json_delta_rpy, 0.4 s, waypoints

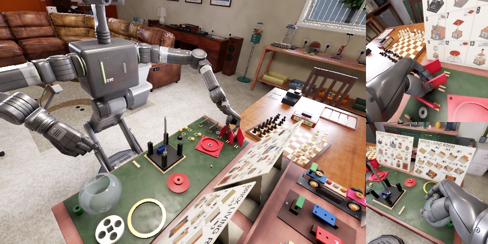R 412 -292 240, -4 55 -84, 100 8 1, 14, tips 15 26 124, 15 68 126, 6 43 74, -10 41 66, -21 39 59. L 630 353 82, 19 -19 -96, -72 -69 -1, 3, tips 15 -35 125, 24 -54 126, 6 -53 125, -10 -41 65, -22 -39 59. Base. Camera 918 -409 680, -53 61 -59, 72 69 7

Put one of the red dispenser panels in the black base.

{"right": {"position": {"x": 0.1, "y": 0.0, "z": -0.1}, "thumb": {"thumb_x": 0.2, "thumb_y": -0.4, "thumb_z": 0.0}, "index": {"index_x": -0.1, "index_y": -0.3, "index_z": -0.1}, "middle": {"middle_x": -0.1, "middle_y": 0.2, "middle_z": -0.4}, "ring": {"ring_x": 0.0, "ring_y": 0.0, "ring_z": 0.2}, "little": {"little_x": 0.1, "little_y": 0.7, "little_z": -0.8}}, "left": {"position": {"x": 0.7, "y": -0.2, "z": 3.0}, "grip": 0.00, "thumb": {"thumb_x": 2.1, "thumb_y": -19.4, "thumb_z": -7.2}, "index": {"index_x": -2.2, "index_y": 7.2, "index_z": -3.5}, "middle": {"middle_x": -0.9, "middle_y": 9.4, "middle_z": -5.0}, "ring": {"ring_x": 0.0, "ring_y": 0.0, "ring_z": -3.0}, "little": {"little_x": 1.0, "little_y": 0.0, "little_z": -3.0}}, "base": {"forward": 0.1, "left": 0.0, "turn_left": 0.0}}
